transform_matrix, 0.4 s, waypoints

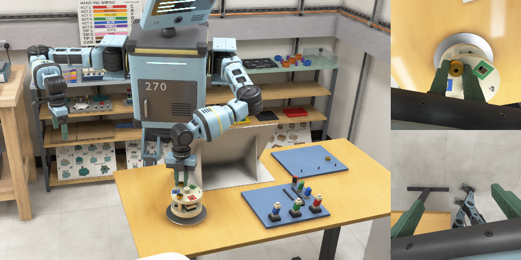R 304 -431 225, 0 -1 -100, -81 -58 1, 110. L 499 92 121, 1 0 -100, 13 99 0, 23. Base. Camera 1931 187 1074, -89 -3 -45, -4 100 2
right matrix: 0.583 -0.812 0.000 0.304 -0.812 -0.583 -0.014 -0.431 0.011 0.008 -1.000 0.225; gripper: 0.110
left matrix: -0.992 0.126 0.011 0.499 0.126 0.992 -0.002 0.092 -0.011 0.000 -1.000 0.121; gripper: 0.023
base: 0.000 0.000 0.000

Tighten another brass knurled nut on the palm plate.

left matrix: -0.986 0.168 0.011 0.499 0.168 0.986 -0.002 0.092 -0.011 0.000 -1.000 0.121; gripper: 0.038
